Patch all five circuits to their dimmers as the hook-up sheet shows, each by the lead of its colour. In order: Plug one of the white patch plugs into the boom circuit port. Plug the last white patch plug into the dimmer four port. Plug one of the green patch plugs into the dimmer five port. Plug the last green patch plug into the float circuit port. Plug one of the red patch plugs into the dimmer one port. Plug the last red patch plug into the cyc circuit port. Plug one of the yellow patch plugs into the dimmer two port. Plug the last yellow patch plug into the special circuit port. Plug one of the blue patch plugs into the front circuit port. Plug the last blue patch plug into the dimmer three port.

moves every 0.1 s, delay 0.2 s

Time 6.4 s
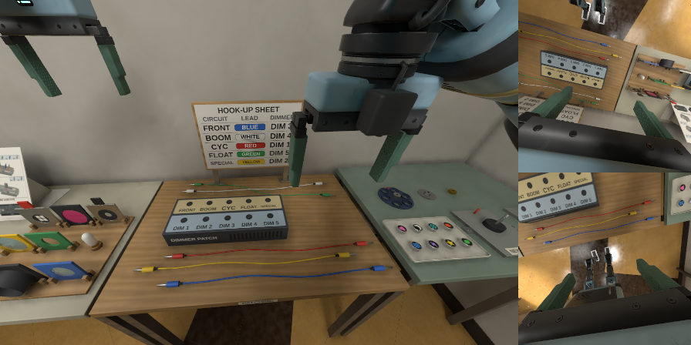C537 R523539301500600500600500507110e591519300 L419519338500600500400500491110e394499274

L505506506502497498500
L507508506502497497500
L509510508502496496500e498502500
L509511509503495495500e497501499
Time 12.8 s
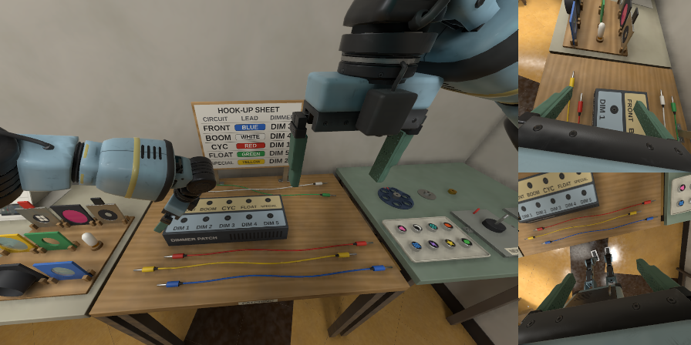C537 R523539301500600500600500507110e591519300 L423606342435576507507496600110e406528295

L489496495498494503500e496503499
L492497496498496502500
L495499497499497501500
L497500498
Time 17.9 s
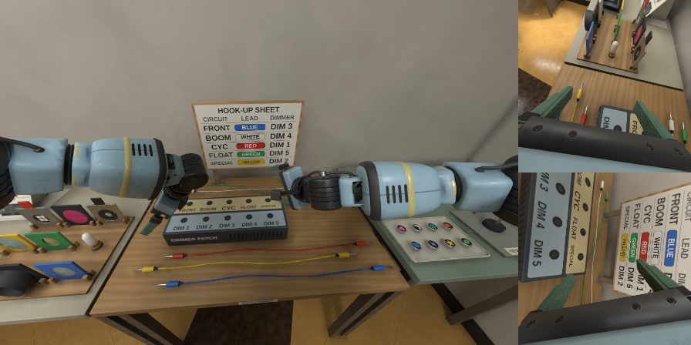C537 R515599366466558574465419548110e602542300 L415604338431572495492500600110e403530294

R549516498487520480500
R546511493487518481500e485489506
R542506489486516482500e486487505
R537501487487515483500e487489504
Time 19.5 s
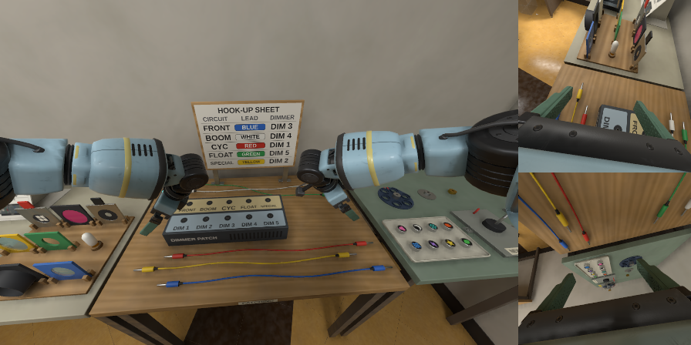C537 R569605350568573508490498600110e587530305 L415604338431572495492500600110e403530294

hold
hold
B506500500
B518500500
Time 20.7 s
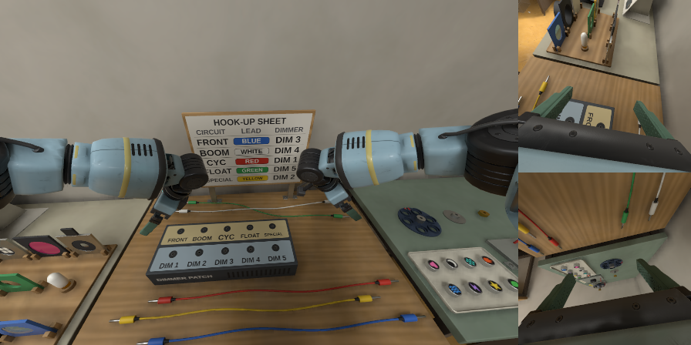C537 R569604350569572506492500600110e587530302 L415604338431572495492500600110e403530290

B519500500
hold
hold
hold
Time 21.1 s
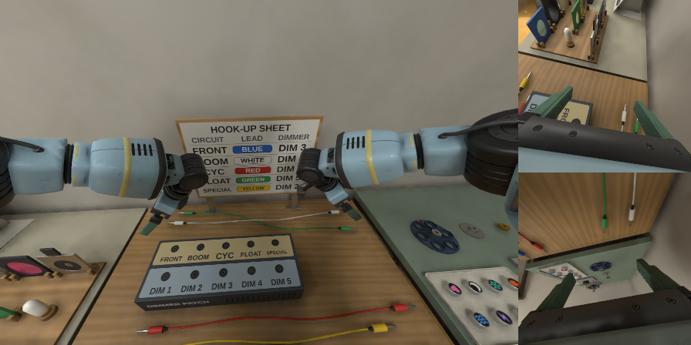C537 R569604349569572505492500600110e586530304 L415605337431572494492500600110e403530292

hold
hold
hold
hold
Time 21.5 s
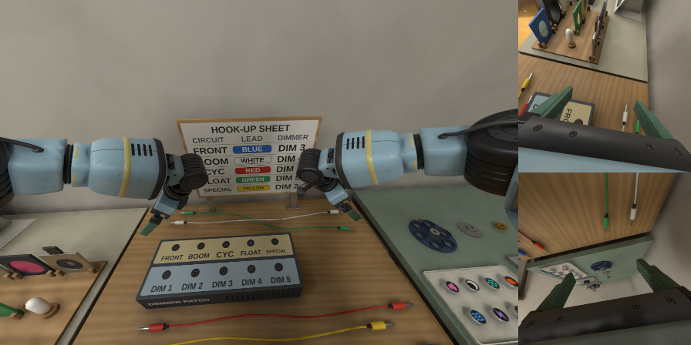C537 R569604350569572506492500600110e586530305 L415604338431572495492500600110e403530294

hold
hold
hold
R501502505500498499460 L500503503500502501460
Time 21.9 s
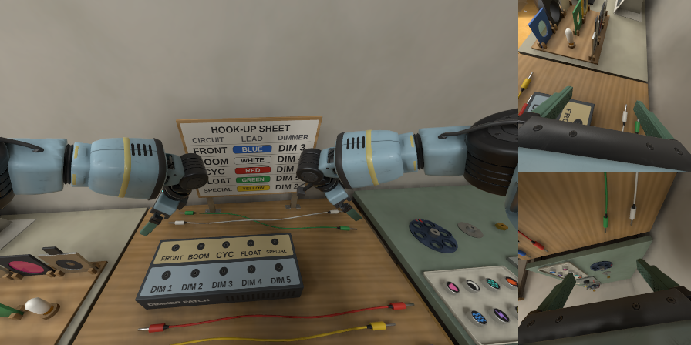C537 R569604350569572506492500600110e586530305 L415604338431572495492500600110e403530294

R503504511500496499460 L499507507500503501460
R506508519501492498460 L499513513500505502460
R508511527501489497500 L498517518501508503460
R509514534501487497500 L498521521501511504472
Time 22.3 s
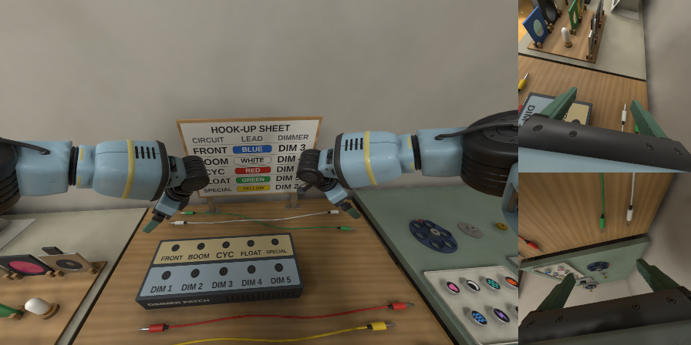C537 R570605353570571509488500599110e586530305 L415606340430571497496500600089e403531294

R509514538502485497460e499520504 L498523524500512504500
R510517538502484496460e503527503 L499525525500512504500e511524506
R510522536502484496500e501526502 L499526525501512505500e508528505
R507531528502486497500e499529502 L499528523501511504500e507531503
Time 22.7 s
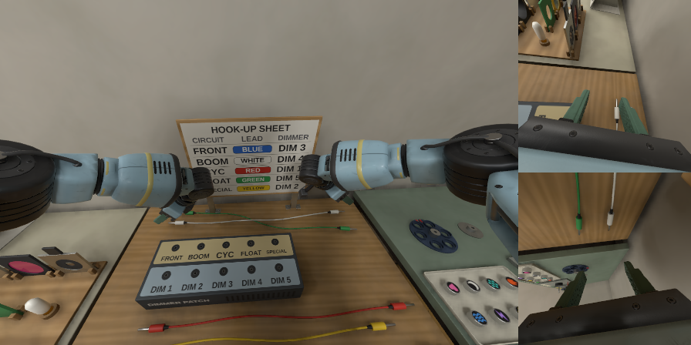C537 R574610366570568522471499596069e584536307 L414615348427568507510500600054e408537297

R503539519501488497500e498533501 L499529520501509503500e507531502
R501538512501490498500 L499527516501506502500e506528501
R500534508501492498500 L499525511501504501500e505526500
R500524506501494499500 L500518507501503501500e504519499
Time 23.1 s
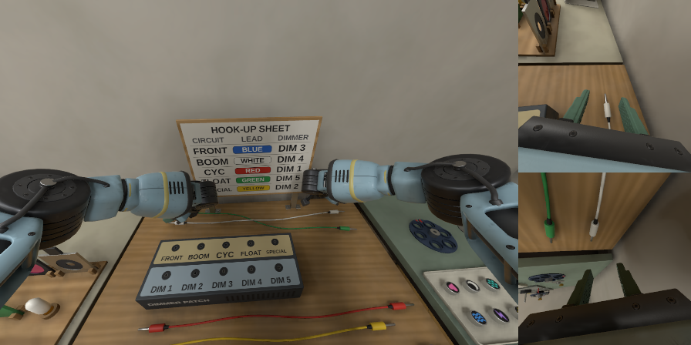C537 R577626379567563539450501586043e584549308 L414628359425563520526500597054e412550299

R500517504501496500500 L499513504e505511499
R500510501 L500508501e503506500
hold
R500500500
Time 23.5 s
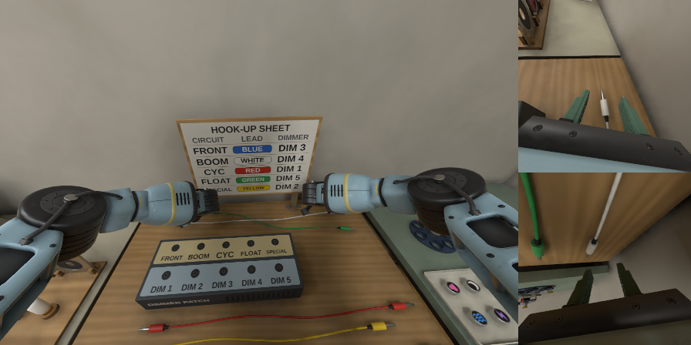C537 R577636381565562544443500582043e582557308 L413636362425561523529500596054e415559299

hold
R501501500500501500494 L500502500
R502503497500504499500 L500511501500502500500
R503505494500508499500 L501521502500504500500
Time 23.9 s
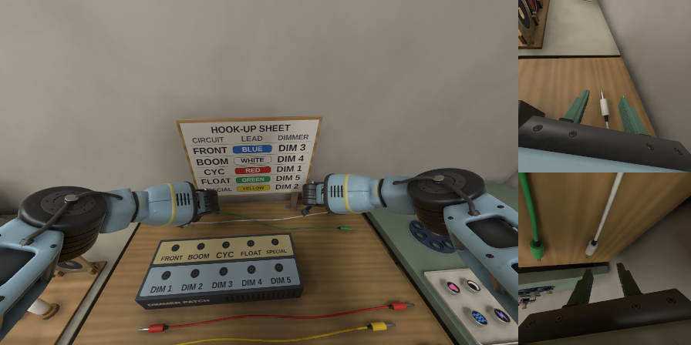C537 R577636381565562545443500582042e582557308 L414636362425561523529500596054e415559299

R503506493500510500500 L501523501
R503506493500510500500 L500518501
R503509496500506500500 L500513500
R501513498500502500500 L500510500
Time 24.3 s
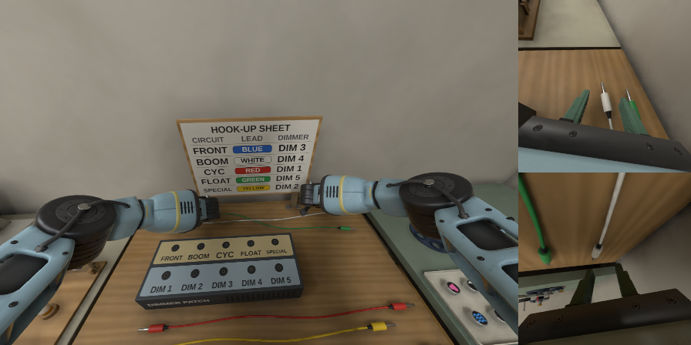C537 R579638379570561537454500589037e579559308 L414644362425561526533500594054e416564298

R499516500 L500505500
R499517500 L500502500
R500514500
R500510500
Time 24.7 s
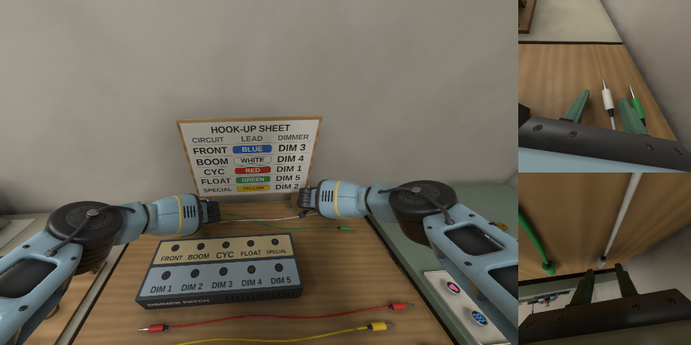C537 R579644378571561534457500590037e576564308 L414647362425561526533500595054e418568298

hold
R500501500
hold
hold
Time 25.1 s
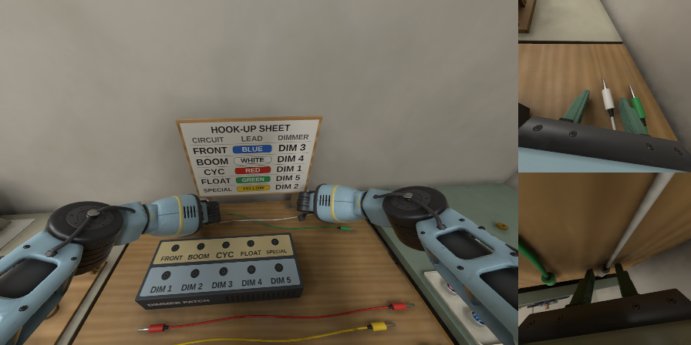C537 R579647378571561534457500590037e574568308 L414647362425561526533500594054e418568298

R500503500 L500502500
R500504500 L500504500
R500504500
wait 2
R500502500500500501463 L500502500500500499460
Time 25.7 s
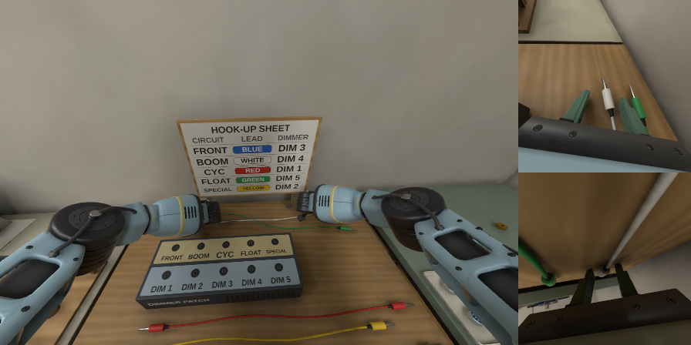C537 R579648378572561534457500590037e574568308 L414648363425561526533500595054e419568298

R500500500 L500500500500500499460
L500500501500501499460
L500500502500500499463
hold
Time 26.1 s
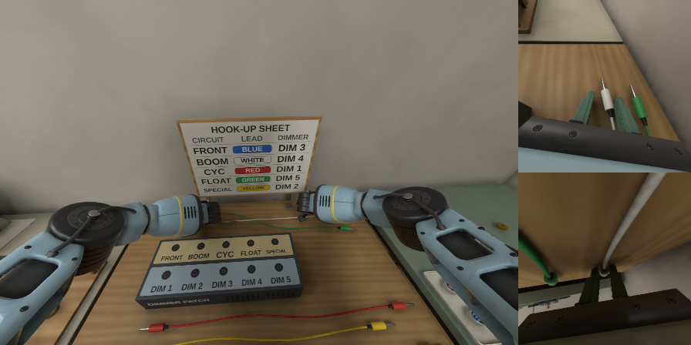C537 R579647378572561534457500590015e574568308 L414647362425561526533500594030e418568298

hold
hold
L500500500
hold
hold
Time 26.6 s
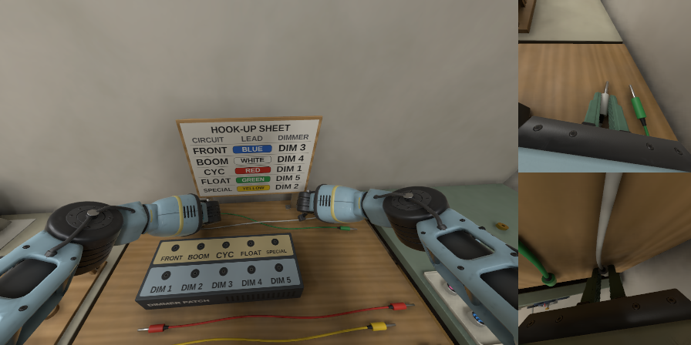C537 R579647378571561534457500590015e574568307 L414647362426562526533500595015e418568298

R495495497500501501500 L502493499500499498500
R490490492499502502500 L505486498500498496500
R483482487499503504500 L506481497499496493500
R478477483498505507500e508478502 L506480497499494490500e489481501
R477471482497507511500e512474501 L506480497499493487500
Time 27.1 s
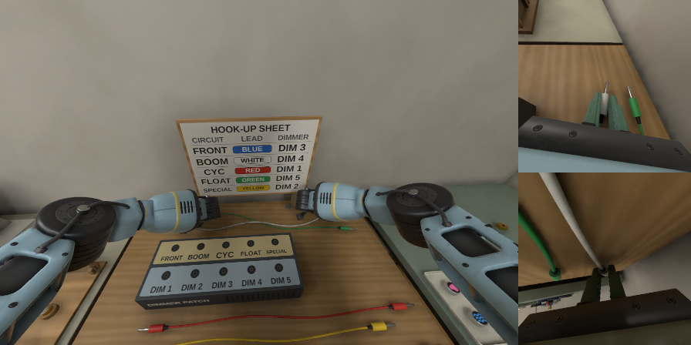C537 R576644375570563532459499591015e575566308 L415643361428565524531499595015e416565298

R479469483496508514500e515475499 L505482497498492485500
R479469483496509515500 L505483498498492484500
R479469484496509515500 L506482499498493485500
R479470484496509515500 L505482498498493485500
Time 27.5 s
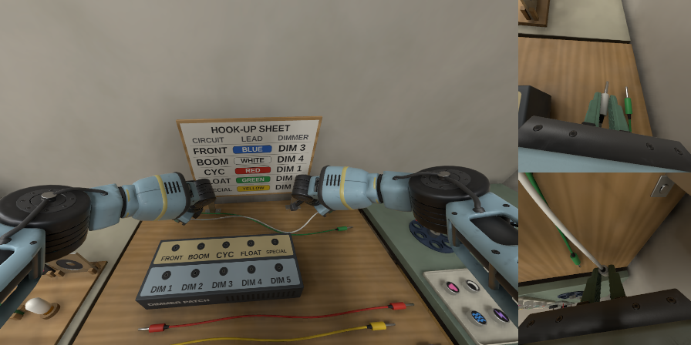C537 R566632368561576523469497595015e581556308 L418635361440579515519496598015e410558298

R478470484496508515500 L505481498499493485500
R475475481497507516500 L505481498499492485500
R472482478497506516500 L505482498498492485500
R468490475497505516500e511495496 L506482497498493484500
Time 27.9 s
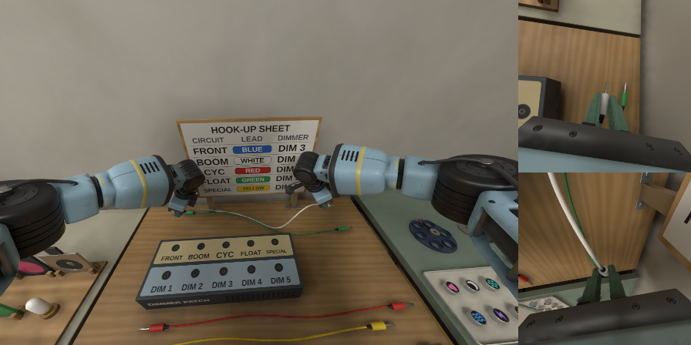C537 R556619361544589512482496598015e587548307 L420627360459591508507495600015e403553296

R465494474498504517500 L507483496499493484500
R464495473498504517500 L511487490500494484500
R464495472498504517500 L515489484501496484500
R464495472499504517500 L517493479501496484500e475498484
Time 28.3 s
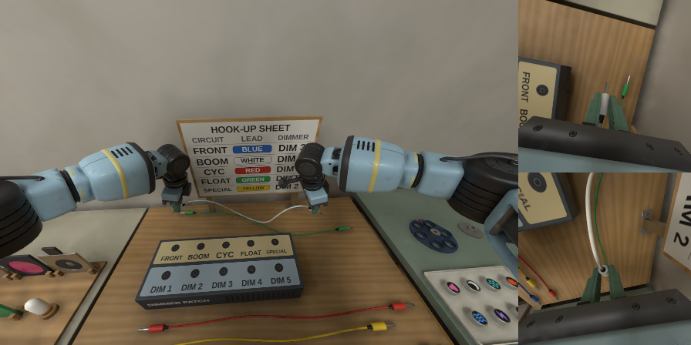C537 R542614350521597507490495599015e593546304 L423619358481598502495497600015e396550292

R464495473499504518500 L518493478501496483500
R464494473498504518500 L519493478502497483500
R464496472498503517500 L519494477501497483500
R464494473499503517500e506506497 L519493477501496483500
